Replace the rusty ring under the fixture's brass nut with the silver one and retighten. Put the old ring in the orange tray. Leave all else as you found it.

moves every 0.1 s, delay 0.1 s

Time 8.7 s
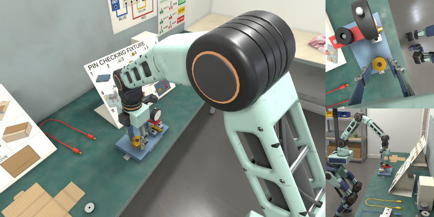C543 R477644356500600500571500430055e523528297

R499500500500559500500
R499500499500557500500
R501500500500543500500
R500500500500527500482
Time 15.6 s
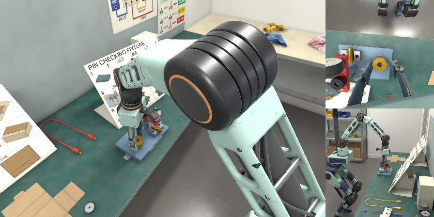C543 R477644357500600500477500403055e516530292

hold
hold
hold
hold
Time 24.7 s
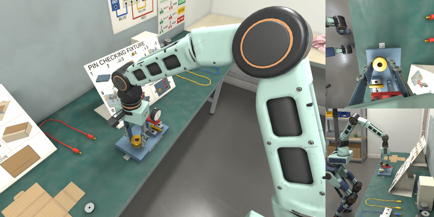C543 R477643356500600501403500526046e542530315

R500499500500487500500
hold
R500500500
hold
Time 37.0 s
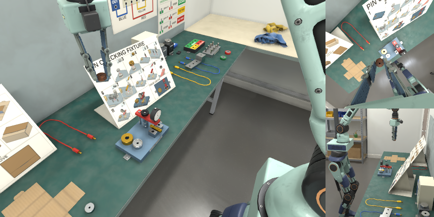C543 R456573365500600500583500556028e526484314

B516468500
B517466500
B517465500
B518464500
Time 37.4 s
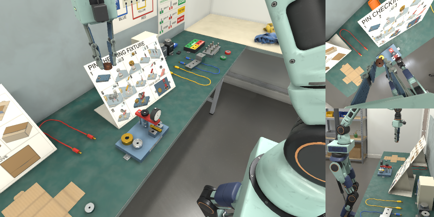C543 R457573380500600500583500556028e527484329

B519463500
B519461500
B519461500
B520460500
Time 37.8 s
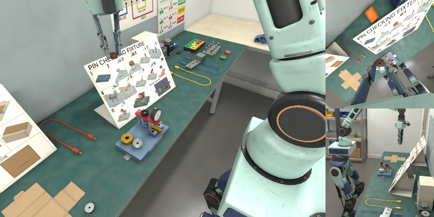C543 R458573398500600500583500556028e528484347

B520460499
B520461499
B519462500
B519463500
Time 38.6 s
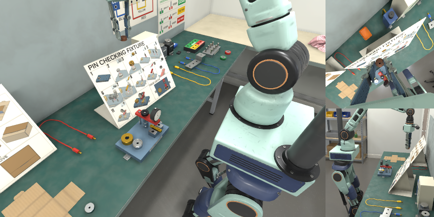C543 R461573435500600500583500555028e531484384

B515470500
B514472500
B513475500
B511478500
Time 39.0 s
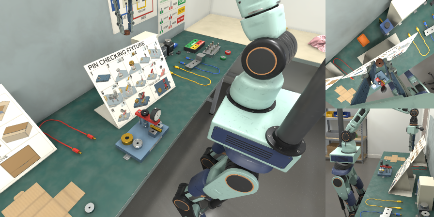C543 R462573450500600500583500555028e532484399

B510480500
B508483500
B507486500
B505489500
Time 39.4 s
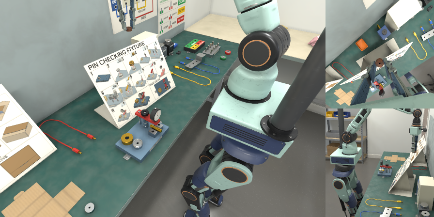C543 R463573460500600500583500555028e532484409

B504492500
B502496500
hold
hold
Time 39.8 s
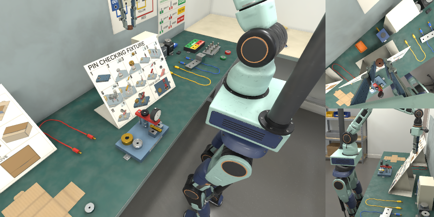C543 R463573464500600500583500555028e533484413

hold
hold
R491502497500502500500
R481505493500506500500
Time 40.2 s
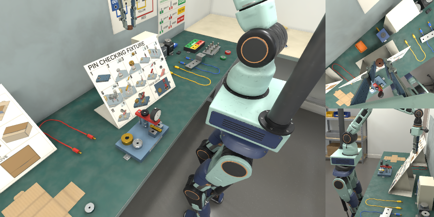C543 R463573464500600500583500555028e533484413

R466509488500517500500
R455512485500528500500
R450517484500535500500
R451523485500537501500
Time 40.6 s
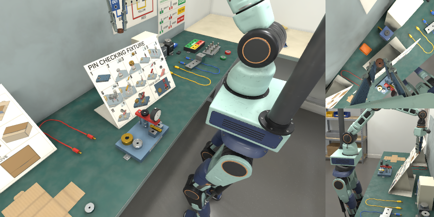C543 R450576459500600500594500534028e523491413

R458533487500537501500
R467542491500538501500
R478550496501536501500
R486554500501532501500
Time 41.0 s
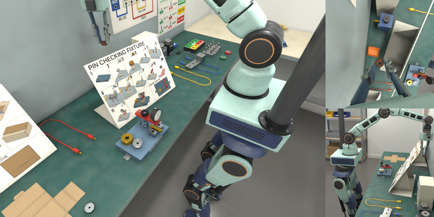C543 R432590454501600499598499479028e507506412

R492557502500520501500
R494556504500507501500
R494555503
R494555502
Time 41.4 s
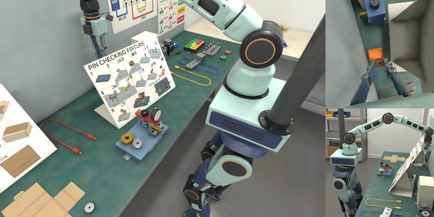C543 R427614454501600499587499450028e500518413

R494552502
R495546502
R496532502
R498519501
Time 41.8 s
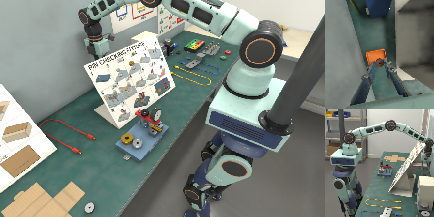C543 R424636455501600499587499450028e495532416

R499508501
hold
hold
hold
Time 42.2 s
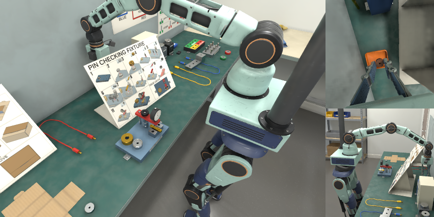C543 R424641455500600500587500450028e494536416

hold
R498508501500503500500
R496517502500504500500
R497524502500503500500
R499524501500503501500
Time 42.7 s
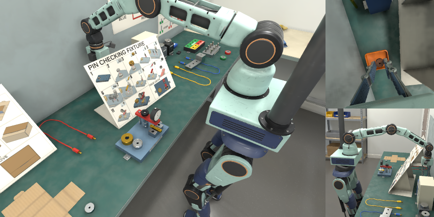C543 R423645456501600500585499447028e493540417

R500518500
R499510500
R499504500
hold
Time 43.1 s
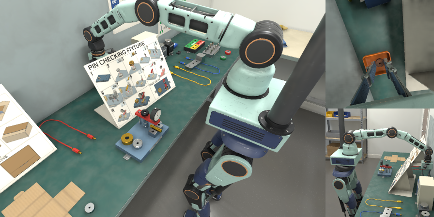C543 R423653456500600500584500445028e492545417

hold
R500500500
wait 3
R500500500500500500515
R500500500500500500507
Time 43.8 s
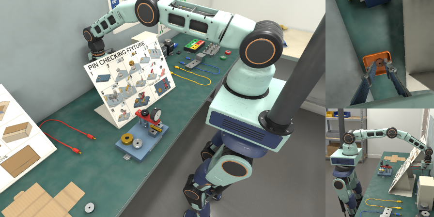C543 R423653456500600500584500445028e492545417

hold
hold
R500497500
R500490500
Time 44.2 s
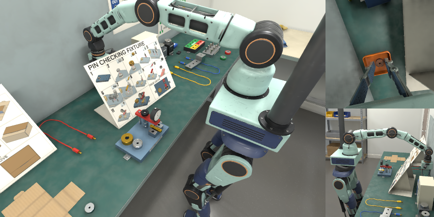C543 R423652456500600500584500445035e492545417

R500477499500500500510
R501459498
R501445496
R502438492
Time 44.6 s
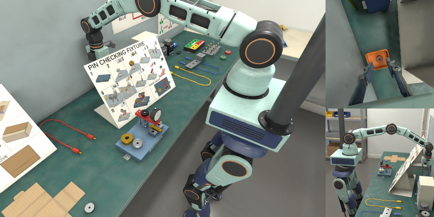C543 R423639456499600500584500445045e493537416

R503438489
R503437489
R503438490500500499500
R502437489500499499500
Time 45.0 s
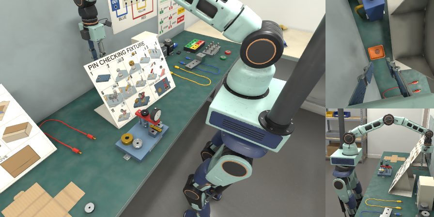C543 R424612451499600500584501445045e498519412

R503438484500496499500
R504444476500491499500
R505452465500486499500
R506466452500482499500
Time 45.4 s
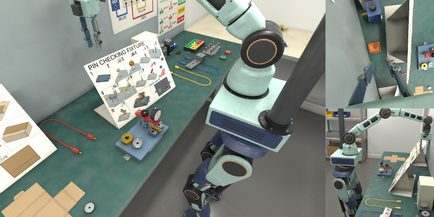C543 R425587443499600500589501454045e504506406

R507480443499479499500
R507491438499477499500
R507498436500476499500
R506501435500476500500
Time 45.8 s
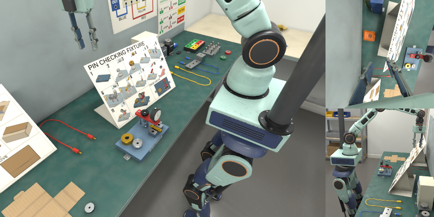C543 R428579418500600500599500484045e511494395

R506503437499477500500
R508507439500477499500
R508512438500477499500
R507518438499477500500
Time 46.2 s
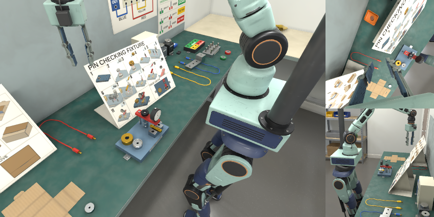C543 R432581391500600501598500519045e516488385

R507525442499477500500
R508530445500477500500
R508533445500477499500
R508534446500477500500
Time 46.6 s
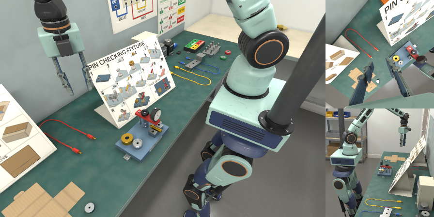C543 R435592365500600500586500552045e516487377

R508534447499477500500
R508533448499477500500e487514486
R508534446500477500500e485517484
R508535445500477500500e484519480
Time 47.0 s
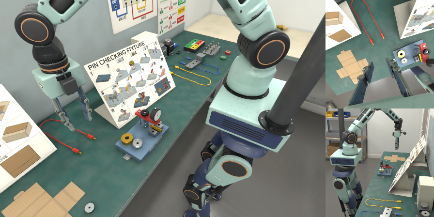C543 R438607342500600500562500578045e510492370

R507534446499477500500
R507534447499477501500
R507534447499479501500
R508535448500483501500
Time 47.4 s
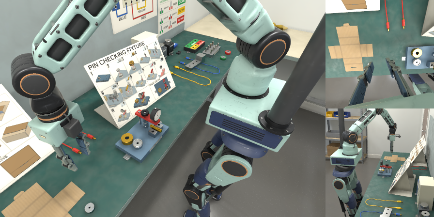C543 R442622319500600500532500595045e503502360

R507536452500488500500
R505536464500494500500
R503533478499498501500
R502525491499499501500
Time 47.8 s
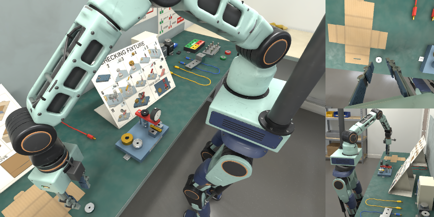C543 R444638301501600501517499598045e499515348

R500514499
hold
R499501500
hold
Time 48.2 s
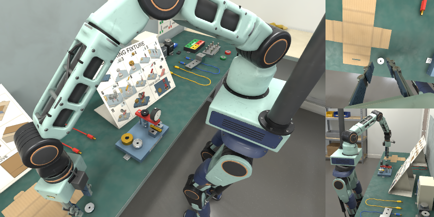C543 R445643299500600500517500599045e497520345

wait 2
R502505501
R504511501
R505518501
R504522500
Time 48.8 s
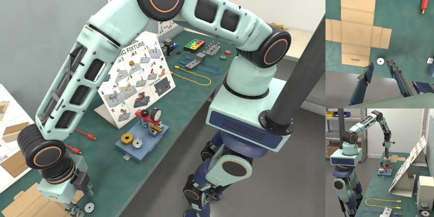C543 R445646300500600500517500599045e497520345

R502519500
R500511500
R500504500
hold
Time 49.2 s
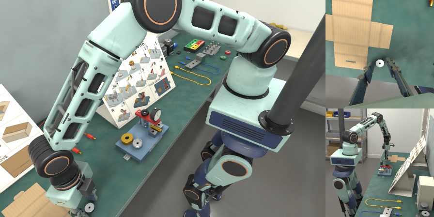C543 R446653300500600500517500599045e495525344

hold
R500500500500500500474
hold
hold
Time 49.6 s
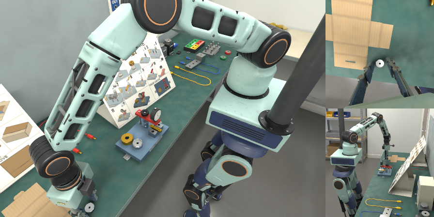C543 R446653300500600500517500599043e495525344

hold
hold
hold
hold
